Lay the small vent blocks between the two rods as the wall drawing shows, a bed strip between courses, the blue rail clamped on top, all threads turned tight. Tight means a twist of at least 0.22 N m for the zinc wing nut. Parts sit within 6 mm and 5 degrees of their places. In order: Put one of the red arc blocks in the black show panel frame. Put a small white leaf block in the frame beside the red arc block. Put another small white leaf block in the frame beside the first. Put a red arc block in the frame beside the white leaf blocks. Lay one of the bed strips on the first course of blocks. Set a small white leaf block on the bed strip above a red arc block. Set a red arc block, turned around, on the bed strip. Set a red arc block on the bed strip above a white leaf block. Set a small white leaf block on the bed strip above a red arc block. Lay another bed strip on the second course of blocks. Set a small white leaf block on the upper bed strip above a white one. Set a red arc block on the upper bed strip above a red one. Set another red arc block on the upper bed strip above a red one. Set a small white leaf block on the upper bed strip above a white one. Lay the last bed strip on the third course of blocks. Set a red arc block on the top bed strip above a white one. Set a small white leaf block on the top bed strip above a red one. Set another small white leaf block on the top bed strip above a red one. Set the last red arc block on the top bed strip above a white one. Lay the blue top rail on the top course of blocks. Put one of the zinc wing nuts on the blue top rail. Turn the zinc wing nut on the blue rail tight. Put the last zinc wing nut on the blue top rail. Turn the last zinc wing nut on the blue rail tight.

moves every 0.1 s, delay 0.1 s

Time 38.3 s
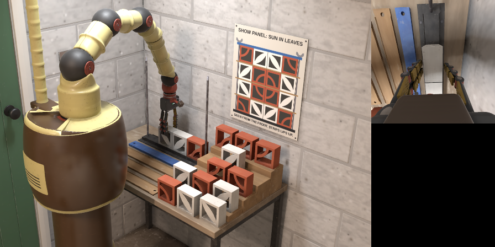C524 R485781857500600500569500572066e454626803

R499493499
R500485498
R500478497
R500474494500500500503
R500475483
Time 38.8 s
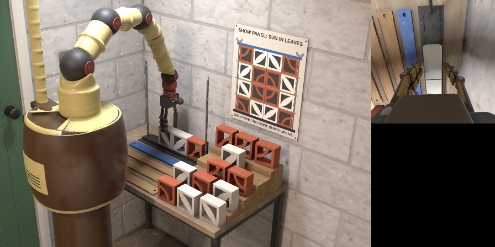C524 R485775857500600501569500572066e453619801

R501479469
R502485455499500500500
R503489447
R503493443
R503495442
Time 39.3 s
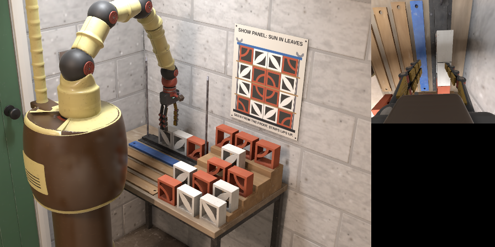C524 R486767837500600500569500572069e456606791

R502496442499499500500
R502497442
R502497442
R502497442
R502497442
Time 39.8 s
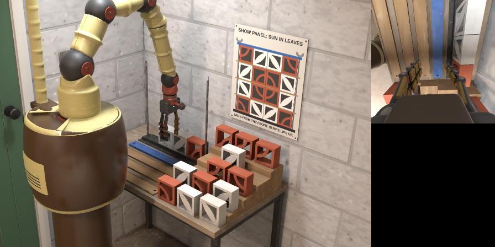C524 R487766807500600500568500573069e462598777

R503498443
R503498443500499500500
R503498442
R502498442
R502499442499500500500
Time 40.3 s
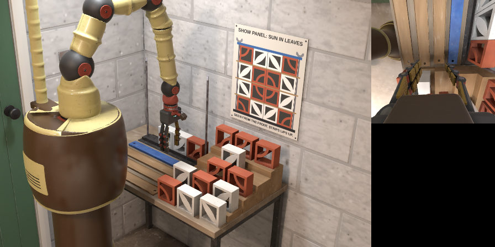C524 R488765777500600501567499574069e469593760

R502500442
R503500443
R503502445499499500500
R502504448
R501509456
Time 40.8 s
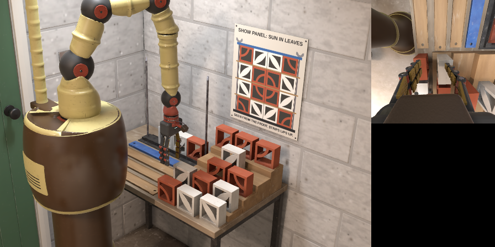C524 R489766747500600500567500575069e477593740

R502512466
R502514480
R502513492500500500500
R501508499
R500502500e479507495
